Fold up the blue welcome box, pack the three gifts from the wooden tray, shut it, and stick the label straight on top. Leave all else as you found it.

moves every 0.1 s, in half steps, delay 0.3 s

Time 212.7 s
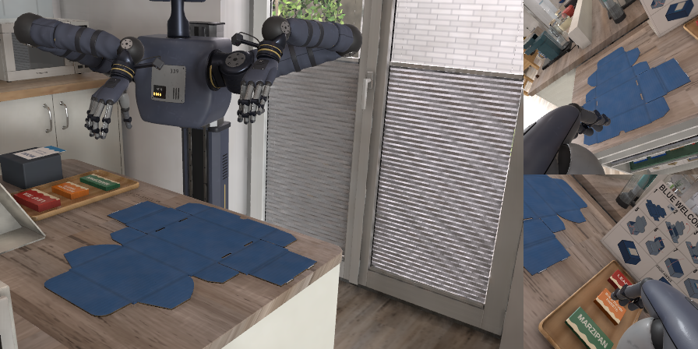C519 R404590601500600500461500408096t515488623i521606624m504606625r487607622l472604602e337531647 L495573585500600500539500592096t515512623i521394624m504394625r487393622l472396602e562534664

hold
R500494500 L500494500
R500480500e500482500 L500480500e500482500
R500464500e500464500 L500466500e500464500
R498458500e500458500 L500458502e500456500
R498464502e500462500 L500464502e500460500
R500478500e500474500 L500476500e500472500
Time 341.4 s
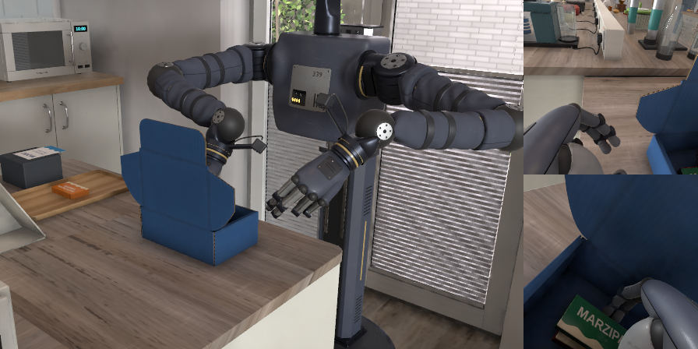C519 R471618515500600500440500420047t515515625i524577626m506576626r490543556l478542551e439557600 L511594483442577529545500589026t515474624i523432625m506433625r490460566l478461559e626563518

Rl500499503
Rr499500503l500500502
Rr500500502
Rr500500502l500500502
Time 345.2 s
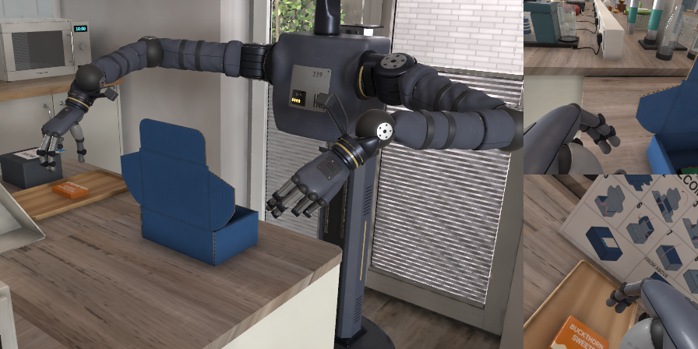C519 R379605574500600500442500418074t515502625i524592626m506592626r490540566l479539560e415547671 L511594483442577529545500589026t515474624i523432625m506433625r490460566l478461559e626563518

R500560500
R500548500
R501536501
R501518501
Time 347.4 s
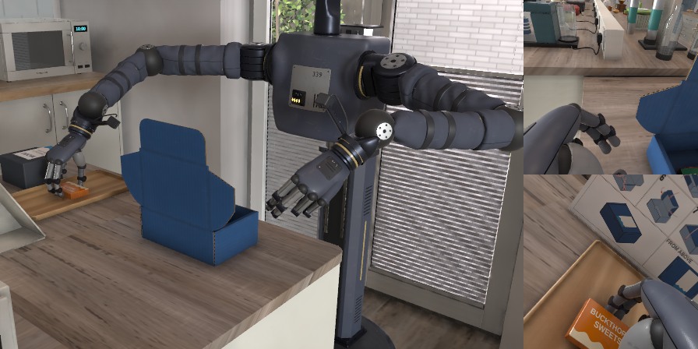C519 R379622575500600500442500418047t515514624i523576625m506576625r491540561l479539555e414553670 L511594483442577529545500589026t515474624i523432625m506433625r490460566l478461559e626563518

R501466499
R507436498e500474508 Le500500500
R528432490497498500500r499501499l500501499
R552446482496496502500
R575462471494496503500
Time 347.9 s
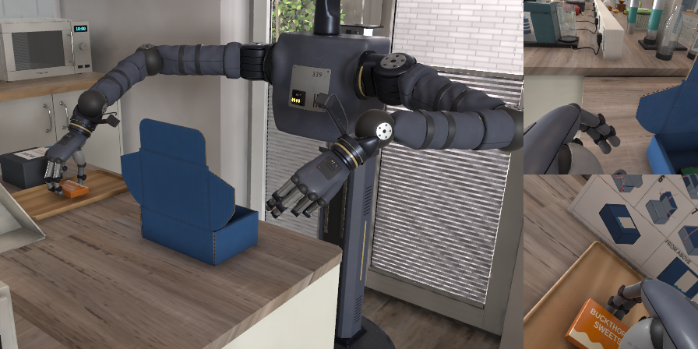C519 R380618575500600500442500418047t515514624i523576625m506576625r491540558l479540552e415550671 L511594483442577529545500589026t515474624i523432625m506433625r490460566l478461559e626563518

R592474465493494505500t500515498r500501499l500501499
R600480461493494505500
R603480461493494505500e497492473
R603480461493494505500r500501499e497490465
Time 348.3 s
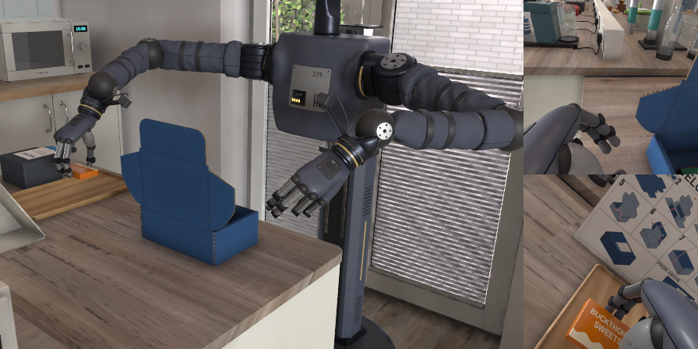C519 R392607570498600496444496417047t515514624i523576625m506576625r490541557l479541552e415548671 L511594483442577529545500589026t515474624i523432625m506433625r490460566l478461559e626563518

R600480461493494505500e497494459
R599482460493494505500e496494453
R599484457492494503500
R594486450493498505500
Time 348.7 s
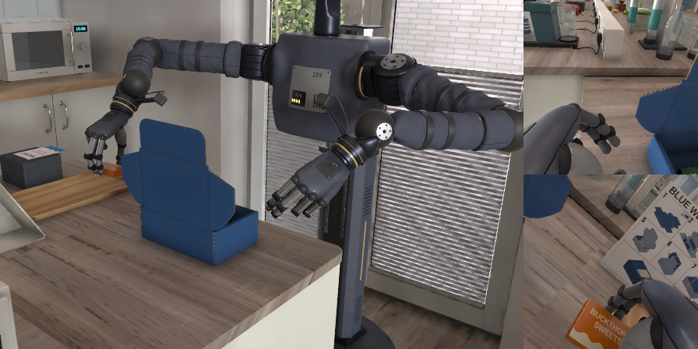C519 R414603562495599491448489415047t515514624i523576625m506576625r490542556l478542551e414547665 L511594483442577529545500589026t515474624i523432625m506433625r490460566l478461559e626564518

R591490445494502503500
R588494437494504503500e516500393
R585498431496508502500e525494387
R583500427496510502500e536500381
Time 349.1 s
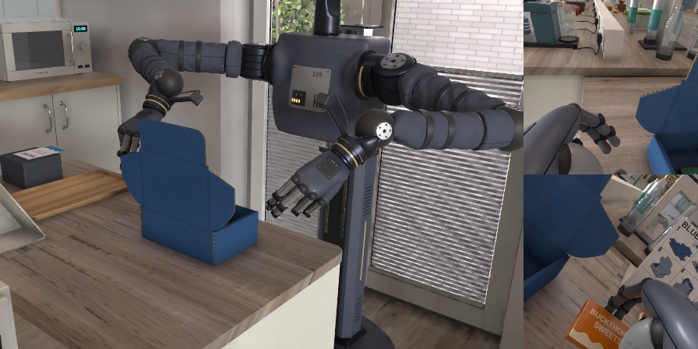C519 R435599551491599485451483415047t515514624i523576625m506576625r490542556l478542551e414547649 L511594483442577529545500589026t515474624i523432625m506433625r490460566l478461559e626563518

R582500425497508503500e543504388
R579498426496508504500e552504390 Le500498500
R576504429497508503500e559510397
R563520428501508499500e560514411 Le500494500
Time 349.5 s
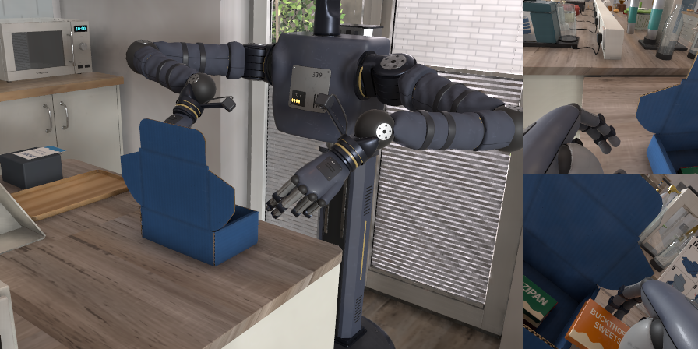C519 R454599536489598483446479418047t515514624i523576625m506576625r490542556l478542551e422547624 L511594483442577529545500589026t515474624i523432625m506433625r490460566l478461559e626564518

R545546433508506491500e555526428
R523554448516502485500
R506552467522500482500
R497548486519498485500
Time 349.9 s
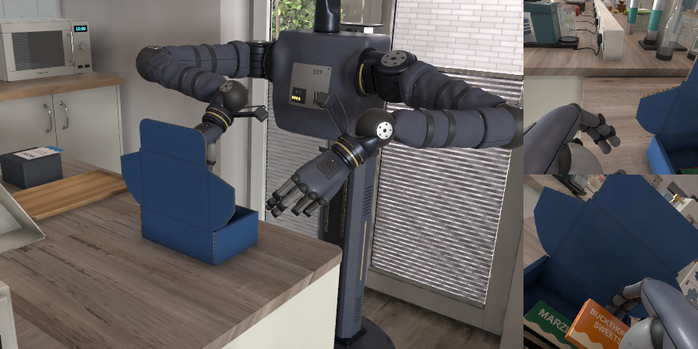C519 R469603520488598484442480421047t515514624i523576625m506576625r490542556l478542551e435550605 L511594483442577529545500589026t515474624i523432625m506433625r490460566l478461559e626563518

R496538496512500490500t500511499i500494499m500494499r500501500
R497520500507500495500t500504500i500498500m500498500r500501500
R500506500t500499500i500501500m500501500r500499500
Rt500498500i500502500m500502500r500499500
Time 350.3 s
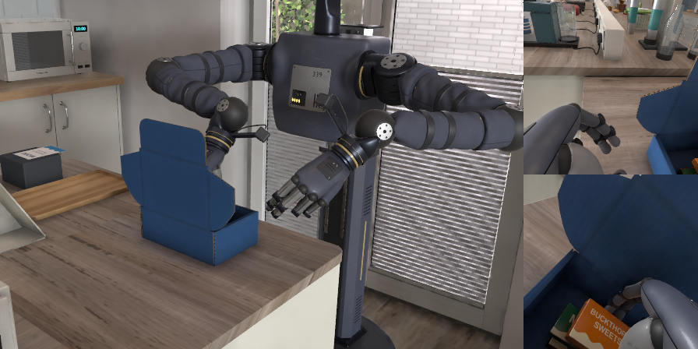C519 R471613514499600498440498420047t515514624i523576625m506576625r490542556l478542551e439556601 L511594483442577529545500589026t515474624i523432625m506433625r490460566l478461559e626563518

Rt500497500i500504500m500503500
Rt500496500i500504500m500504500
Rt500493500i500509500m500510500r500500503l500499503
Rt500495500i500508500r500499504
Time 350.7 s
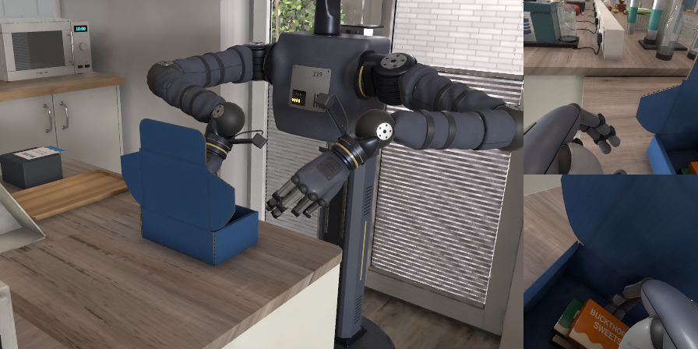C519 R471615514500600500440500420052t514512624i524578625m506578626r490542556l478542551e439556600 L511594483442577529545500589026t515474624i523432625m506433625r490460566l478461559e626563518

Rr500498507l501498506
Rt501499500l500499503
Rr500500504
Rr500500502l500500502
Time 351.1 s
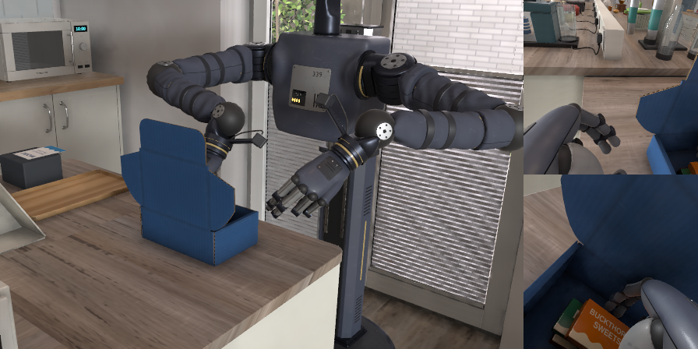C519 R471615514500600500440500420067t514505624i524587625m506587626r490541559l478540553e439556600 L511594483442577529545500589026t515474624i523432625m506433625r490460566l478461559e626563518

Rr500500502
hold
Rl500500502
hold
Re500526503
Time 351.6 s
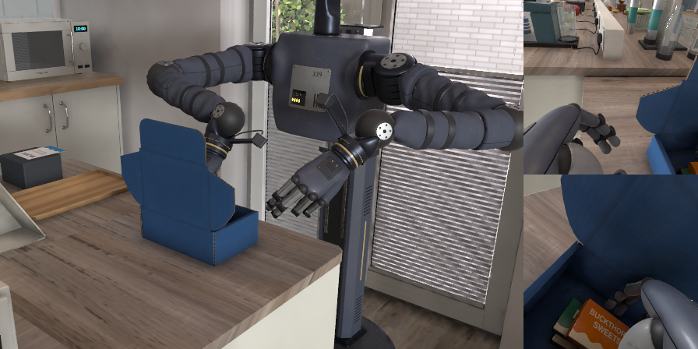C519 R471615514500600500440500420069t515505624i524588625m506588626r490540565l478539558e439556600 L511594483442577529545500589026t515474624i523432625m506433625r490460566l478461559e626563518

Re502556507
Rl501500500e505568510
Re510570509
Re516568506
Re522566506
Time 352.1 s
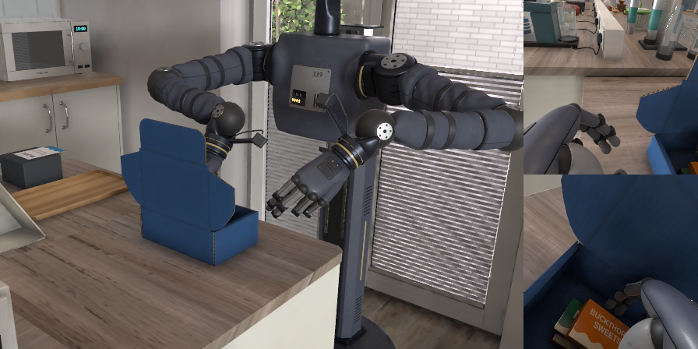C519 R471615515500600500440500420069t515505624i524588625m506588626r490540566l478539559e439566602 L511594483442577529545500589026t515474624i523432625m506433625r490460566l478461559e626563518

Re524564506
Re523550505
hold
hold
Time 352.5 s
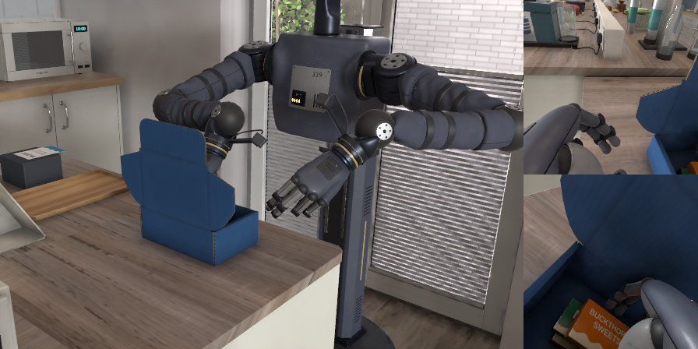C519 R471615514500600500440500420069t515505624i524588625m506588626r490540566l479539559e443580603 L511594483442577529545500589026t515474624i523432625m506433625r490460566l478461559e626563518

hold
R500486503494492503500 L469486480
R499472504490484505500 L437472459
R497470506490482505500 L423466454
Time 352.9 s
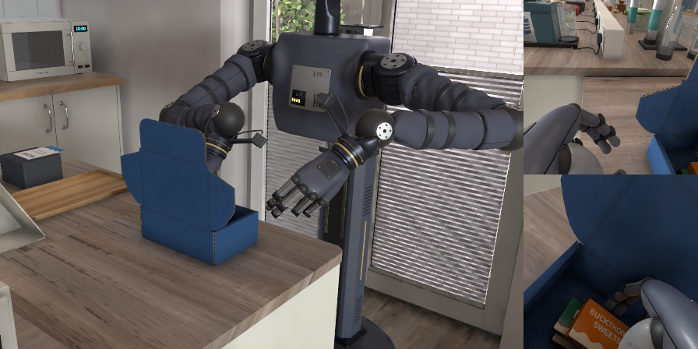C519 R471615515500600500440500420069t515505624i524588625m506588626r490540566l479539559e445583603 L511594483442577529545500589026t515474624i523432625m506433625r490460566l478461559e626563518

R496476507492482506500t500504500i500496500m500496500 L425468461501500499500
R499482507494480503500t500505500i500495500m500495500 L440478486
R502488507500478500500t500509500i500495500m500495500 L454488512
R502494507501476499500t500504500i500495500m500495500 L462496530
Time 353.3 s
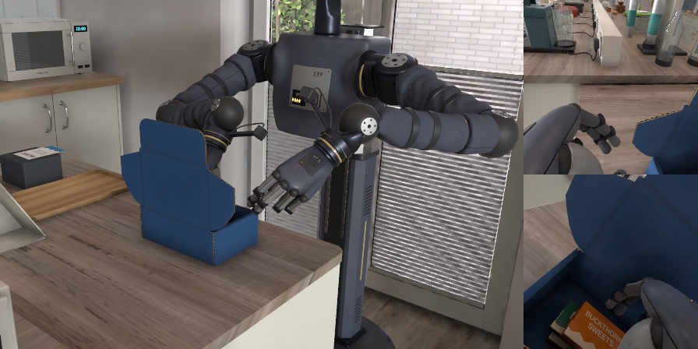C519 R470610515497600494449493414068t515505624i524588625m506588626r490540566l479539559e441582607 L498588475443576529545500589026t515474624i523432625m506433625r490460566l478461559e609566511

R500496506500476500500t500507500i500491500m500491500 L465498536
R497498506500478500500t499500500i500499500m500499500 L478500524
R497498506501478499500t500506500i500498500m500498499r500500499l500500499
R500498506501476499500t500502500i500496500m500496500r500500501l500499500 L501500501
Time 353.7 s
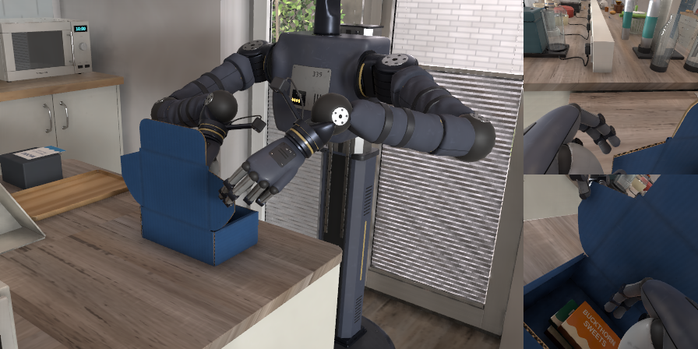C519 R470608516497600493464492407054t515512624i524581625m506581626r490540566l479539559e437581610 L488586478443577530545499589026t515474624i523432625m506433625r490460566l478461559e602567509

R502498507501478499500t500510500i500488500m500488500
R499500504500486500500t500502500i500499500m500499500r500500501l500500501
R499500501500496500500t500509499i500497499m500498499r500500499l500501499
Rt500504500i500496500m500496500r499500500l500501500
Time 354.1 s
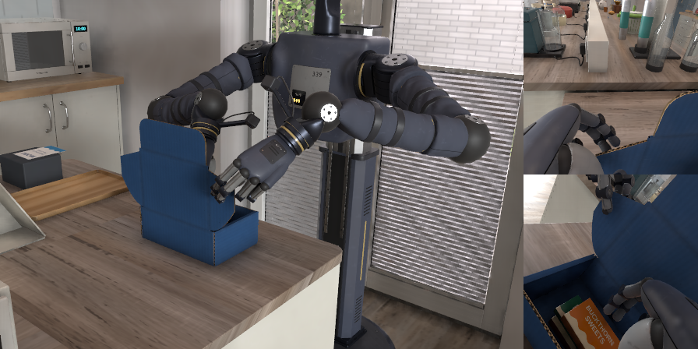C519 R470608518499600493481493402044t515517625i524576626m506576625r490540566l479539559e435581613 L486586480443577529545499589026t515474624i523432625m506433625r490460566l478461559e601568509

Rt500504500i500495500m500495500
Rt500503500i500496500m500496500l500500501
R497504497504496498500t500504499
R491512489514490499500t500501500i500498500m500498500
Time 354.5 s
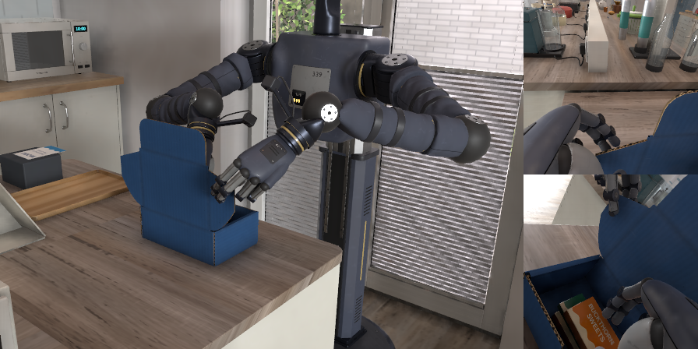C519 R470608518499600493485493401030t515524624i524569625m506570625r490540566l479540559e434581614 L486586480443577529545499589026t515474624i523432625m506433625r490460566l478461559e601568509

R486518482521486498500t500503500i500496500m500495500
R486522479522484496500i500496500
R488518484518488498500t500504500i500496500m500496500 L509502508499498501500
R493508493508494500500t500501500i500499500m500499500 L525502526500494503500
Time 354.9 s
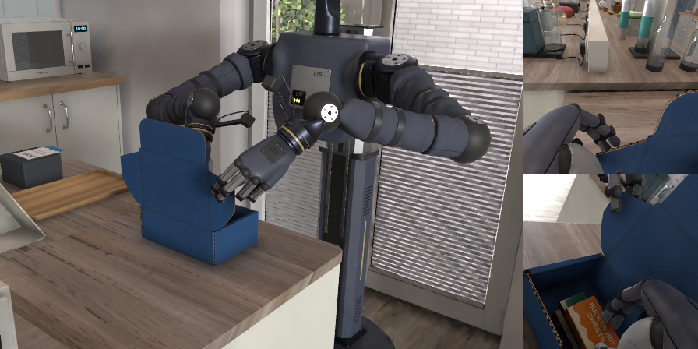C519 R469609517500600500489500401025t515527624i524566625m506567625r490540566l478539560e436579610 L486586480443577529545499589026t515474624i523432625m506433625r490460566l478461559e601568509

Rt500505499i500499500m500498500r501500499l501500499 L534504537503486506500e549496512
Rt500510497i499497499m500496498r501500497l501500497 L527506538505478510500
Rt501513496i499495499m500494498 L516508539506472514500
Rr500500497l501500497 L507506539506470514500
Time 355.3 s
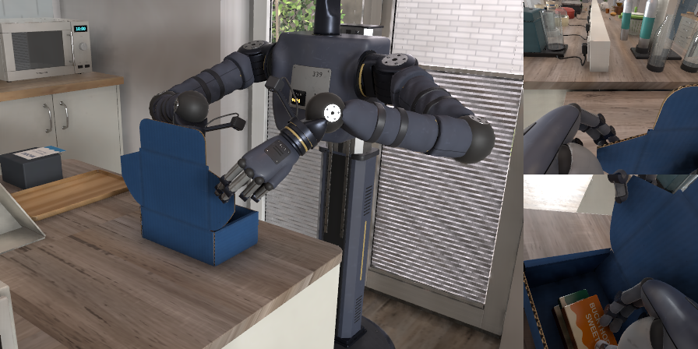C519 R467611514501599510497510401016t516530624i523560625m506561625r490540566l478539560e438577607 L490586483440576527542500591026t515474624i523432625m506432625r490460566l478461559e607567511

Rt500505499r500500497l500500498 L500506541503470514500
Rt499490504i502509503m500506503r500500502l500500502 L493504543503470514500
Ri502511504 L486504545502470513500
Ri502512503r499500503l500500503 L478504542502470510500
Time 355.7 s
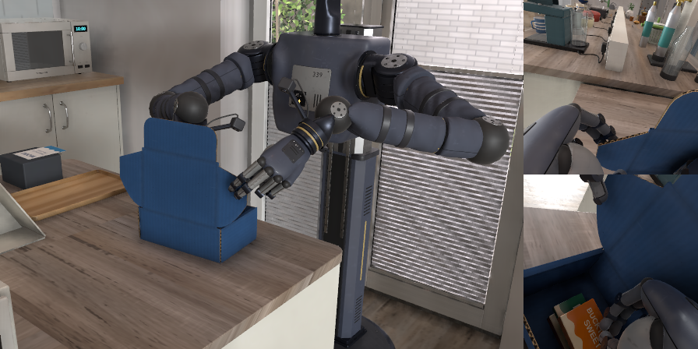C519 R467612514501599510497510401000t516542621i522554623m506556623r491540563l479540556e438577607 L493587491429568516522500598027t515474624i523432625m506432625r490460566l478461559e612571513

Ri502511503m500504502r499501503 L468504538502468504500m500503499
Ri502510502m500503501r499501503 L458502537501468501500i500501500m500504499
L467502527500480500500i500502500m499505499
Rm501503500 L497502506500504500500r500501500e507492498
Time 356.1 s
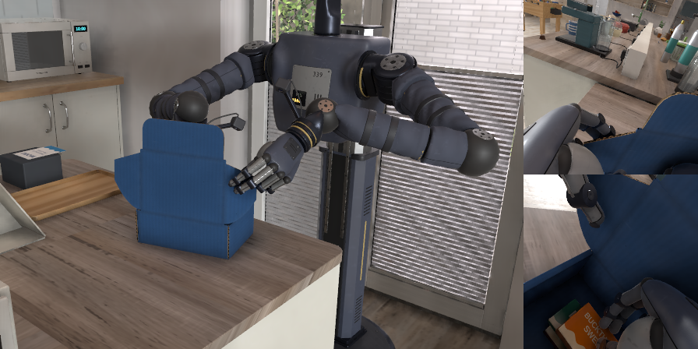C519 R467611515501600510497510401013t515533624i523560625m506561625r490540565l479539559e438577607 L490588499421562499498500600028t515474624i524432625m507430626r490459566l478461559e602579513

R506500505496500502500t500497500i501509502m501506500 L534504496500524500500i500503500m499507498
R514482521482504502500t500496500i501509501m501506500r500500499 L562508500501528499500m500507498
R515464540469506501500i500506501m500505500e462516560 L576510512501524499500
R507448561463504502500t500499500i499496499m500501500e454514577 L576516521500514500500i500499500m500501500
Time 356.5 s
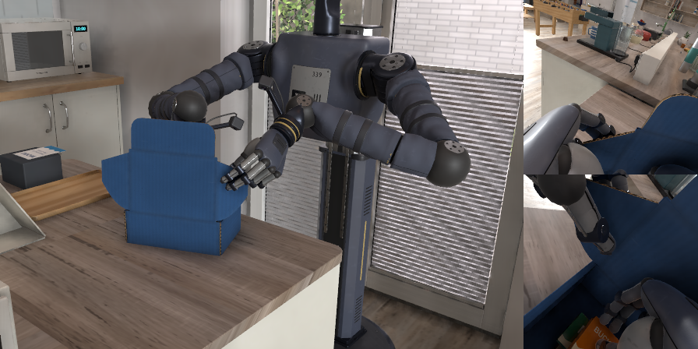C519 R466611515501600509496509400016t515532625i524564626m506562625r489541568l479540559e437577608 L487588502421561493491500600027t515474624i524432625m506431626r490460566l478461559e602579513

R491450573468502503500i499494499m499498500r501500499e454510586 L556520522497510497500t500499500m500499500
R464456575479502502500i499494499e454498588 L516516515488518489500m500498501
R441466571489502498500m500498500r500500499 L485512508484524482500i500502500m500499501
R426472560494504495500 L471510506482526481500t500495499i500504499m500502500r500499498l501500499
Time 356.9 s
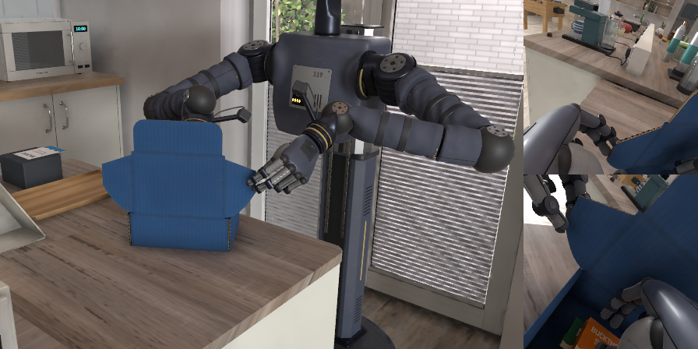C519 R468603524499599486493486401024t515529625i524568626m507567625r490540567l479540559e428580623 L503591505421562504505500600024t515474624i524433625m506436624r490460566l478461559e622572519

R427476547497506489500t500499500i500501500 L469508510479526481500t501490498i499506499m500505499r500500497l501500497
R436480531502510477500i500501500 L474508511479526481500t501487497i499507499m500506498r500500497
R441484517507514469500i500501500m500501500 L474508511481526482500t501494499i500504500m500503499r500500497l501500497
R442486507508514467500 L473508508481526482500t499507502i501496501m500496501r500500502l500500502
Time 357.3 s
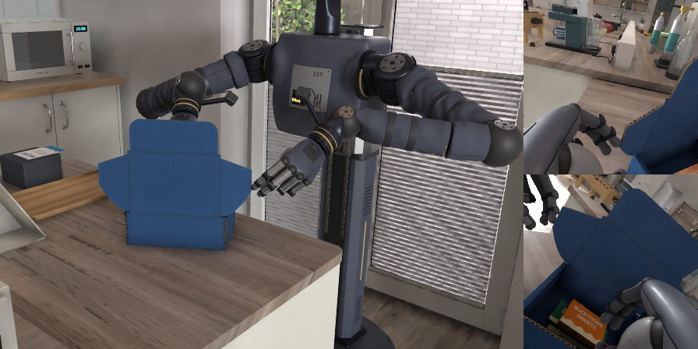C519 R455596537500597477490477403021t515529625i523564626m507565625r490540566l479540559e420578642 L500594508431571509523511597020t515471624i524435625m506436625r490460565l479461559e619572517

R441488506508514467500t500499500i500501500m500502500 L472510510481526482500t499509503r500500502l500500502
R439488507507514466500 L474508511481526482500t499507502i501494501
R442488504507516466500t500498500i500502500 L474506514479526481500t500502501i500498501m500500501r500500502l500500502
R449488497508516467500t500499500m500501500 L472506513479526481500
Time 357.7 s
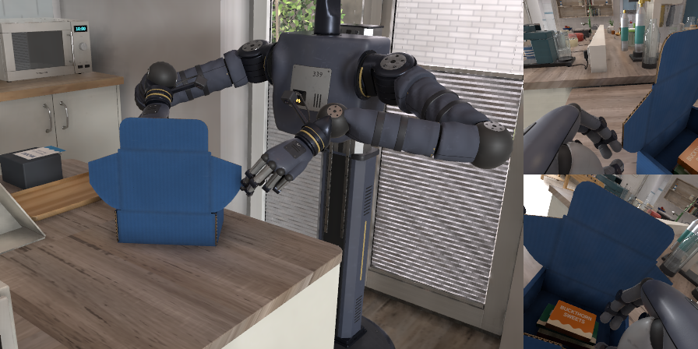C519 R444592541520596480477485404023t515528625i523565626m507566625r490540566l479540559e419576648 L495596510443582510543520588014t515467623i524437625m506438624r490460564l479461557e612572514

R455488486504518471500 L474510511481526482500t500499500i500503500l500500501
R465490479498526479500 L475510510481526482500e465486487
R473492473492532485500 L474508511481526482500i500504499m500501499
R479492467490534488500 L474508514481526482500t500499500i500503499
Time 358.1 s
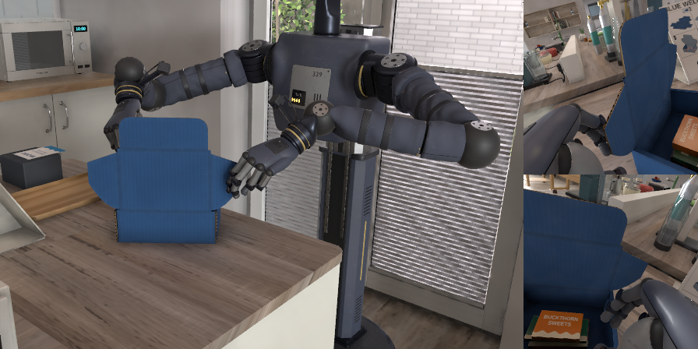C519 R432589541541589482463498407026t515526625i523567626m507567625r490540566l479540559e418576648 L490598512457590506563525574021t515471625i524433626m506436626r490460566l479461560e605571511

R481494461490536488500 L474508514481526482500m500501500
R485494460491536486500 L475510510481526482500t500498500
R494496462492530488500 L473514505483524480500t500496499
R508496461494520492500e506502473 L468522503489520479500t501493498i499502500m500502499r500499498l500500498
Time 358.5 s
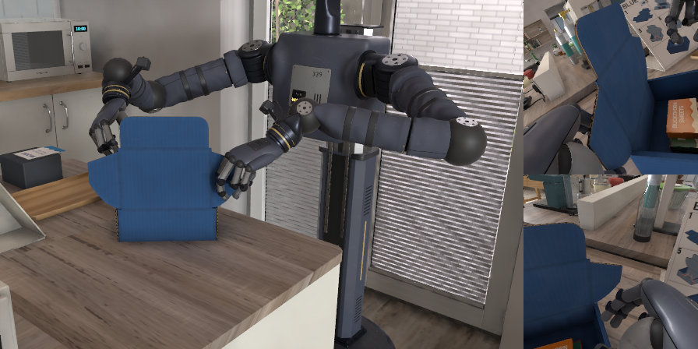C519 R427587534546582467443499418026t515527625i523567626m507567625r490540566l479540559e419577645 L485600515470595500579525556018t515470625i524438625m506437625r490460566l479461560e596568509

R525498461496512496500 L462528495497516476500t500496499m500501499r500500497
R541498461 L458538484506512473500t500502500i500499500m501500500r499500500l500500501
R538500470 L461538478510510471500t499505501i501499500r500500501
R522500485 L469536477511510470500
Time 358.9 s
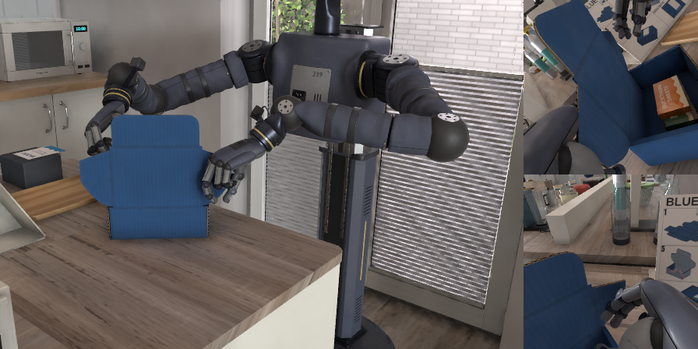C519 R427586525545577454428501431026t515527625i524567626m507567625r490540566l479540559e421578639 L479604515485599495590516539011t515465624i523439625m506438625r490460565l479461559e585566507

L478522485509508473500t500503501
Lt500501500
Lt500499500
L503498500500500500500
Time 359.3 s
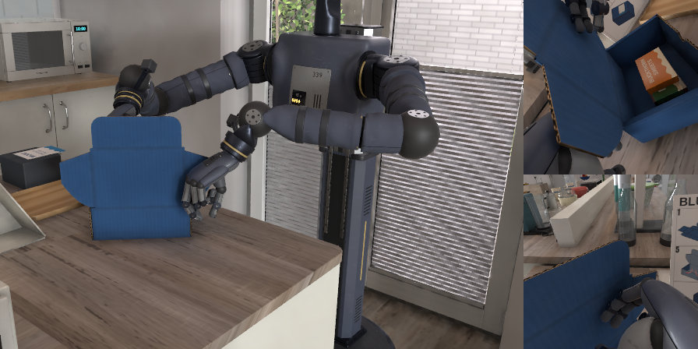C519 R433586520544576453427500432026t515527625i523567626m507567625r490540566l479540559e423579635 L472612511506600503594493532016t515469624i524438625m507438625r490460566l478461560e571564508

R501498499
L499500499
hold
R506500511500502500500
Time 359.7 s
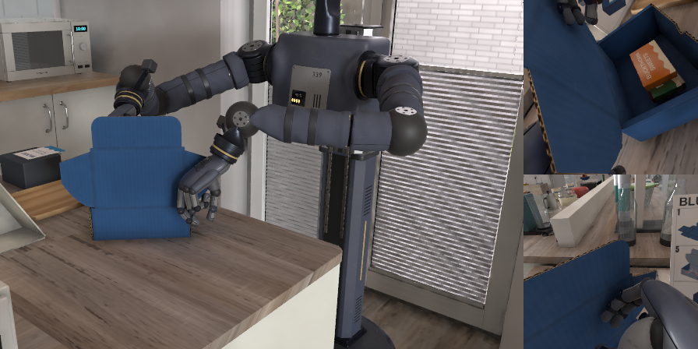C519 R433586520544576453427500432026t515527625i523567626m507567625r490540566l479540559e423579635 L472612511511599504594489531015t515469624i524438625m507438625r490460566l478461560e570564508

R517502532499508499500
R526506543496514496500
R530508538490522493500
R534506528488528492500
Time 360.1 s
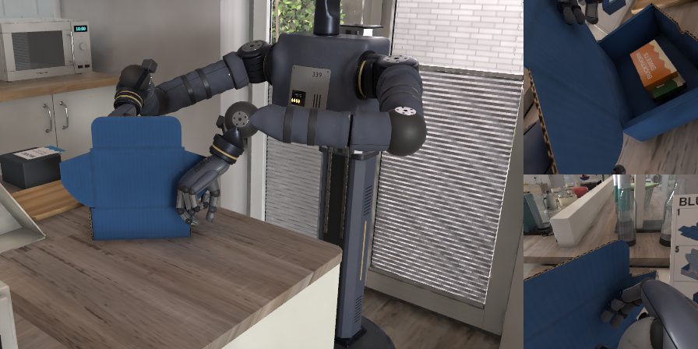C519 R434586521544576452426500433026t515527625i523567626m507567625r490540566l479540559e422580638 L471613511511599504594489531015t515468624i524438625m507438625r490460566l478461560e570564508

R536506520488530492500
R539504511488530492500
R541504505487530494500
R544504499488530495500e526532472
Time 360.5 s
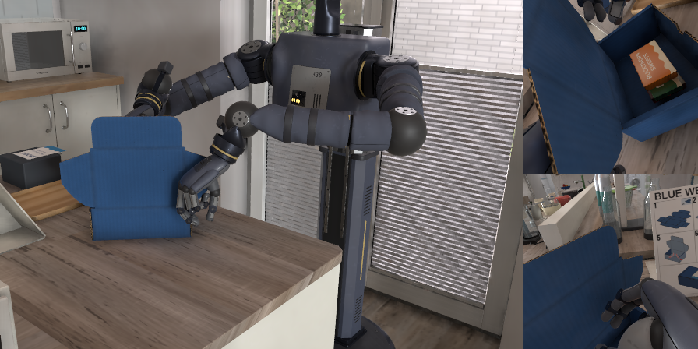C519 R440587529538570440415500447026t515527625i523567626m507567625r490540566l479540559e424587643 L471612511511599504594489531015t515468624i524438625m507438625r490460566l478461560e570564508

R545504492493530496500e532526453
R546504482496532499500e538522435
R544502473497534500500
R525498479t500499500 L507492504497498506500t500502500i500497500m500498500
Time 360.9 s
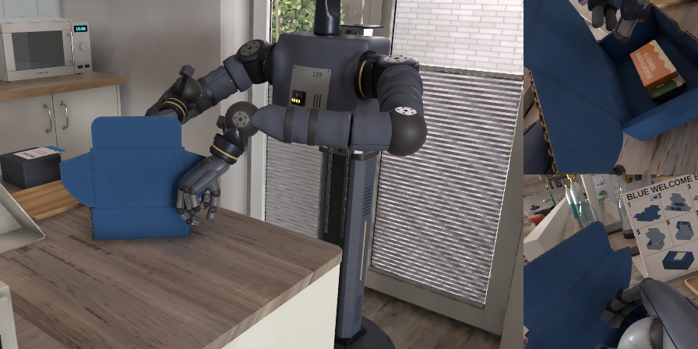C519 R449588529525563426405500467026t515527625i523567626m507567625r490540566l479540559e430594637 L472612511510599504594489531015t515468624i524438625m507438625r490460566l478461560e570564508

R493498502500494500500 L520474513492494520500e548494492
R464498521503474500500 L536458522490494532500t500502500
R453496530503466500500 L551450527487496535500
R455494529504466501500 L566452517489498530500
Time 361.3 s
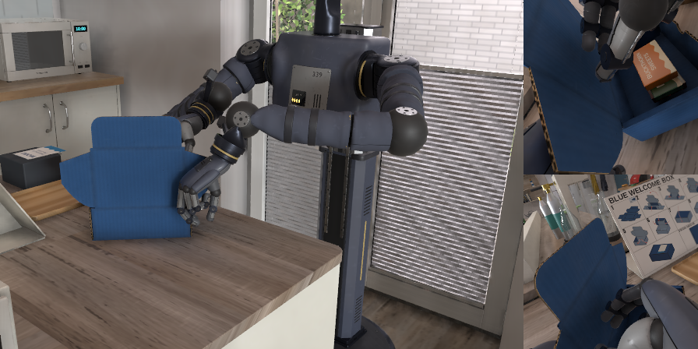C519 R455588524513561422401500484026t515526625i523567626m507567625r490540566l479540559e434596628 L473611511507600502594493532017t515469624i524437625m507437625r490460566l478461560e574564507

R456496525510468504500t500501500e460460564 L580462489494500519500
R452496535512472505500t500499500i500501500m500501500e462456568 L589468465498500511500
R446498556509480505500e470464583 L587470452498498509500
R447498555506482503500t500498500i500502500m500502500 L572474454503494508500t500501500m500499500
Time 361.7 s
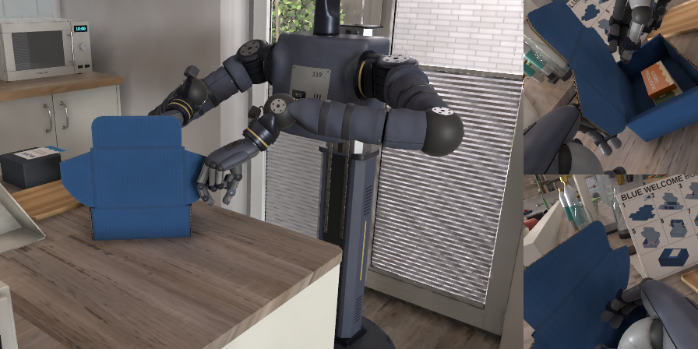C519 R446587531530564429408500461027t515526625i523567626m507567625r490540566l479540559e426590643 L484601515484598493592518534020t515471624i524436625m507436625r490460566l478461560e596563508

R456496519504476501500 L544480467512486511500
R462496482501470501500t500497500i500503500m500503500 L523490475519478512500i500499500
R466498461501468501500 L514496475523476513500
R468498455501466501500t500496500i500504500m500504500 L510494477523476513500m499499500
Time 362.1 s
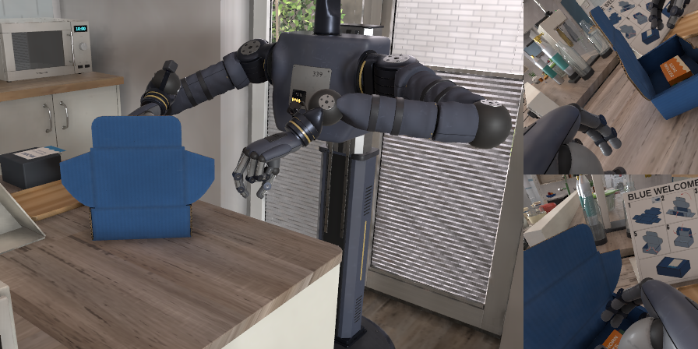C519 R435587541539569439415500447030t515525625i523569626m507569625r490540566l479540559e421583657 L500595506476597493589524538020t515471624i524436625m507436625r490460566l478461560e615559512

R471494457501466501500 L512492481523474513500
R482494451501472501500 L511492483522474515500t500501500i500499500m500499500
R501496436499482501500 L510492480522474515500
R514500437499492501500 L509494478525474514500t500502500m500499500
